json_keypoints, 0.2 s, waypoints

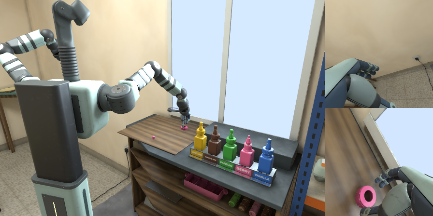R 581 -391 45, 0 0 -100, 100 -8 0, 53, tips 12 7 104, 20 72 106, 5 72 105, -8 34 55. L 441 331 394, 0 0 -100, -99 -17 0, 81, tips 13 10 103, 18 -89 104, 3 -89 105, -11 -90 102. Base. Camera -693 -611 593, 91 26 -32, 27 -96 -2
{"right": {"points": [581.5, -390.9, 164.7, 544.9, -388.0, 44.8, 617.4, -393.8, 44.6], "thumb": [12.1, 6.7, 104.3], "index": [20.0, 72.0, 105.5], "middle": [5.2, 72.1, 105.2], "ring": [-8.2, 34.1, 55.1]}, "left": {"points": [440.8, 330.7, 514.0, 391.2, 322.4, 394.1, 490.3, 339.5, 394.0], "thumb": [12.6, 10.3, 103.3], "index": [17.7, -89.0, 104.3], "middle": [3.4, -89.5, 105.3], "ring": [-10.6, -90.1, 102.1]}, "base": [0.0, 0.0, 0.000]}

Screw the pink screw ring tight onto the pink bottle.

{"right": {"points": [582.8, -391.8, 163.9, 545.6, -388.6, 44.0, 619.0, -394.7, 43.7], "thumb": [12.2, 6.4, 104.2], "index": [20.0, 71.8, 105.5]}, "left": {"points": [440.9, 330.3, 514.0, 391.2, 322.4, 394.0, 490.3, 339.6, 394.0]}}
